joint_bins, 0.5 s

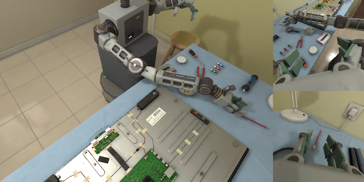R joints 77 8 -52 34 -134 27 6, 986 -120 63, 91 25 -33, 27 -96 1, 47. L joints 73 68 -29 130 -67 75 18, 419 140 265, 36 -71 -61, -79 -58 20, 110. Torso joints 58. Camera 856 -833 818, -39 46 -80, 75 66 0

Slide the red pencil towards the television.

129 122 128 116 128 119 125 66 128 128 128 128 128 128 128 250 128
